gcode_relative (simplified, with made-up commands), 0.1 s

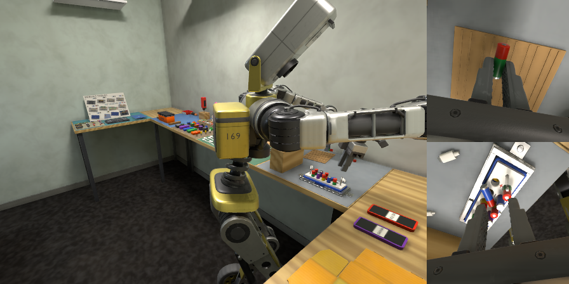R 389 14 109, -15 15 -98, -28 -96 -10, 26. L 523 338 53, 6 -4 -100, -77 -64 -2, 12. Base. Camera -161 -718 498, 4 94 -33, 100 -6 -4

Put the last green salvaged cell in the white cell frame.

T1 G91 G1 X6.1 Y0.3 Z7.0 A2.7 B3.0 C-1.0 S26.4
T2 G91 G1 X-4.7 Y-20.5 Z8.6 A-2.5 B-3.3 C-0.5 S0.4
